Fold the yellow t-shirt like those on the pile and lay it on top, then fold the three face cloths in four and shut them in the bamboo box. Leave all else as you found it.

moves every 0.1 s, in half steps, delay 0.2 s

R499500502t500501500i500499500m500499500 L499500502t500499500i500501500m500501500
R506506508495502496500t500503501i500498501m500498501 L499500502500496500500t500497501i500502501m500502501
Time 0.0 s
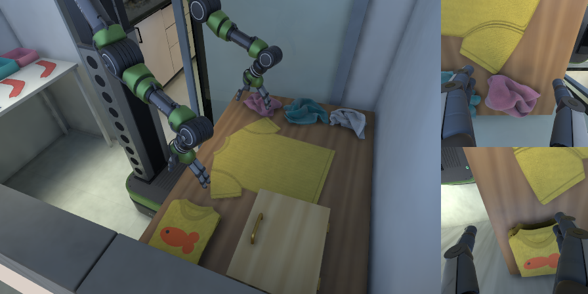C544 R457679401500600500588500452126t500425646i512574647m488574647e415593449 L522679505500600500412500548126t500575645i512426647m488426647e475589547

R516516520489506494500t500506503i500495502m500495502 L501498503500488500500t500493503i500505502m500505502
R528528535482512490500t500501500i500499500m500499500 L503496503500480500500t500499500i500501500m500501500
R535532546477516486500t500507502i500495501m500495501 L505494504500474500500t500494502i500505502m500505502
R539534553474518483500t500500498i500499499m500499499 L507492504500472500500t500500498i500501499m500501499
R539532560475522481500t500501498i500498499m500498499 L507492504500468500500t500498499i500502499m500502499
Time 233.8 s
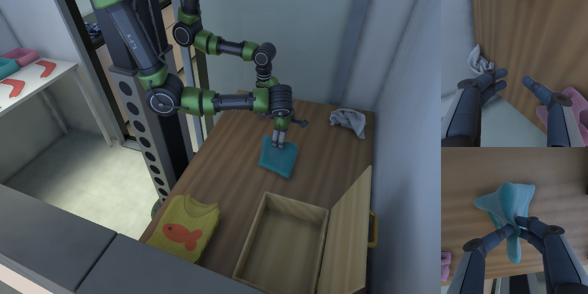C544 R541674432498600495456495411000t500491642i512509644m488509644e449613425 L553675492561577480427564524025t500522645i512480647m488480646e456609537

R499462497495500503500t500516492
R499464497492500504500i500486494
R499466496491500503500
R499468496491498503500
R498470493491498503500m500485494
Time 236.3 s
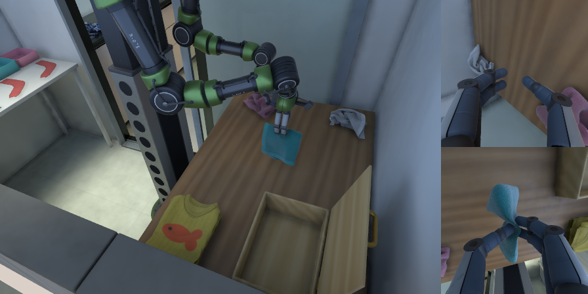C544 R541658429494598484457483411000t500492642i512509645m488509645e451612426 L553675492561577480427564524025t500522645i512480647m488480646e456609537

hold
hold
hold
hold
hold
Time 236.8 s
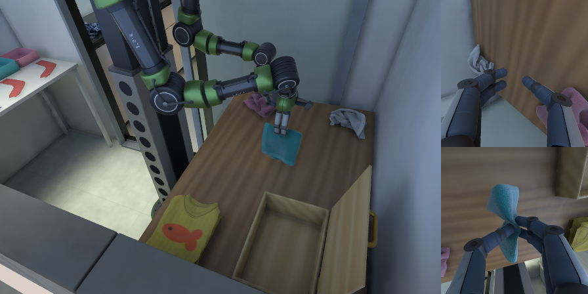C544 R541658429494598484457483411000t500492642i512509645m488509645e451612426 L553675492561577480427564524025t500522645i512480647m488480646e456609537

hold
hold
hold
hold
hold
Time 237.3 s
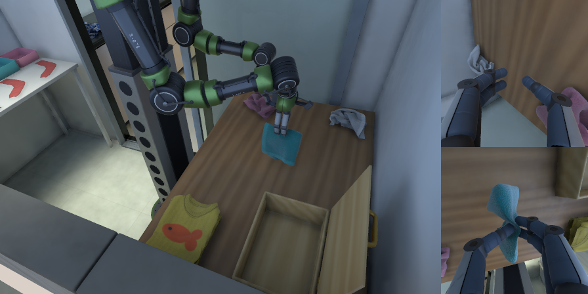C544 R541658429494598484457483411000t500492642i512509645m488509645e451612426 L553675492561577480427564524025t500522645i512480647m488480646e456609537

hold
hold
hold
hold
hold
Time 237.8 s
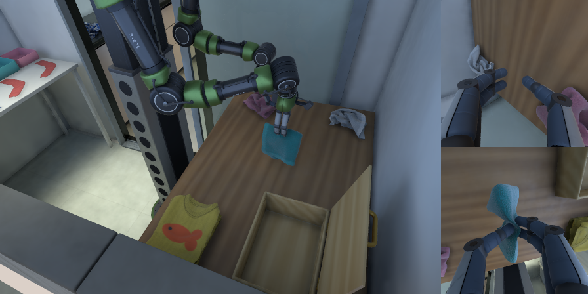C544 R541658429494598484457483411000t500492642i512509645m488509645e451612426 L553675492561577480427564524025t500522645i512480647m488480646e456609537

R501488496501500496500
R505474491502498494500
R507462485503498492500
R506458481501498492500
R504458476501498492500
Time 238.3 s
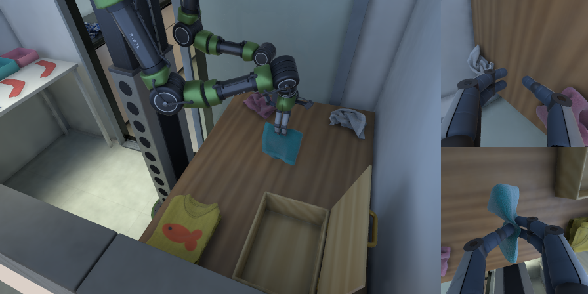C544 R541655428496599484457484411000t500492642i512509645m488509645e451612425 L553675492561577480427564524025t500522645i512480647m488480646e456609537

R503460473501498492500
R502462469501498492500
R501464465501498490500
R501466460501498490500
R500468458501498490500
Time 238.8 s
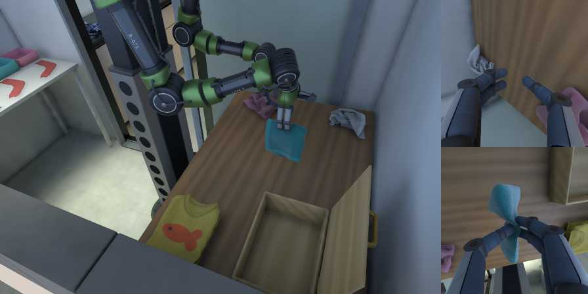C544 R543647423502599485458487410000t500492642i512509645m488509645e451612424 L553675492561577480427564524025t500522645i512480647m488480646e456609537

R498472455503500492500
R499474453503500492500
R500478451501500492500
R498482449501498492500
R498484444503498492500t500518491
